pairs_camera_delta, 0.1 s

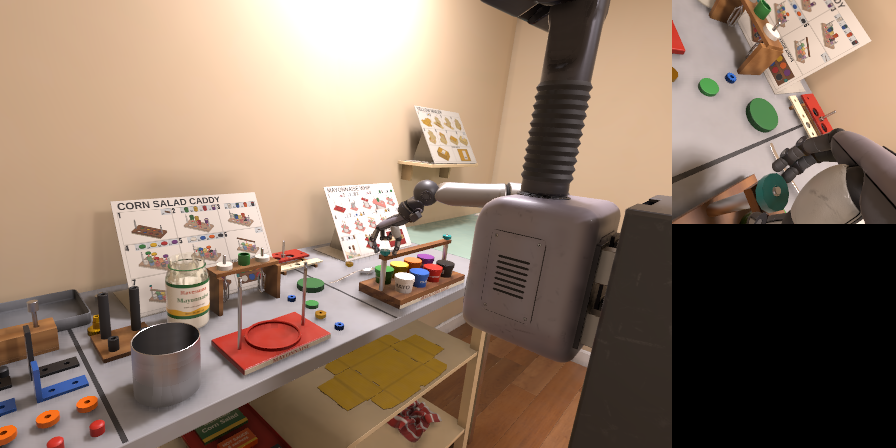R 142 76 1090, -5 97 22, -90 -14 42, 39, tips 12 13 104, 20 64 105, 5 64 105, -8 34 54. Base. Camera 1317, 6 -97 -23

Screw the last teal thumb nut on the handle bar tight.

position x=-1 y=-1 z=+0 rotation rx=+2.5 ry=-31.0 rz=-6.2 grip=-1 thumb thumb_x=+0 thumb_y=+1 thumb_z=+0 index index_x=+0 index_y=+0 index_z=+0 middle middle_x=+0 middle_y=-1 middle_z=+0 ring ring_x=+0 ring_y=+0 ring_z=+0 | base forward=+0 left=+0 turn_left=+0.0
